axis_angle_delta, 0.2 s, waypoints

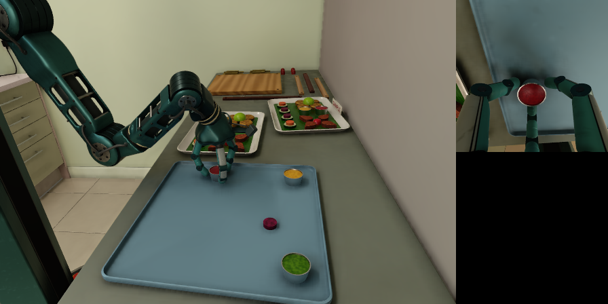R 452 -181 24, 0 0 -100, -89 -47 0, 50, tips 0 -33 152, 29 17 152, -28 16 153. Base. Camera 287 -838 427, 25 85 -46, 95 -32 -6

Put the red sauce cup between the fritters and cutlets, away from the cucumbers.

position: 0.0 0.0 0.0; gripper: 4.1; thumb: 0.0 0.5 0.0; index: -0.4 -0.2 0.0; middle: 0.5 -0.3 0.0
base: 0.0 0.0 0.0
